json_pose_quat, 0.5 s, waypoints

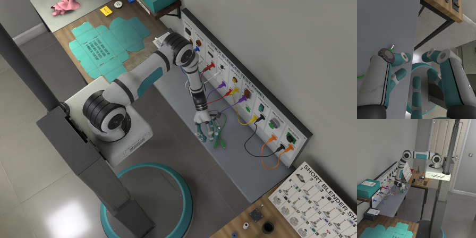R 430 -142 86, -32 -68 -66, -78 59 -23, 44, tips 0 -30 147, 29 -10 147, 18 25 147, -17 24 147, -28 -9 147. Base. Camera -69 -649 1692, 25 38 -89, 75 -66 -7
{"arm": {"position": [0.430, -0.142, 0.086], "rotation": [0.313, 0.364, -0.834, 0.272], "gripper": 0.044, "thumb": [0.000, -0.030, 0.147], "index": [0.029, -0.010, 0.147], "middle": [0.018, 0.025, 0.147], "ring": [-0.017, 0.024, 0.147], "little": [-0.028, -0.009, 0.147]}, "base": [0.000, 0.000, 0.000]}

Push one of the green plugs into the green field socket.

{"arm": {"position": [0.477, -0.169, 0.064], "rotation": [0.257, 0.376, -0.861, 0.226], "index": [0.029, -0.009, 0.147]}}
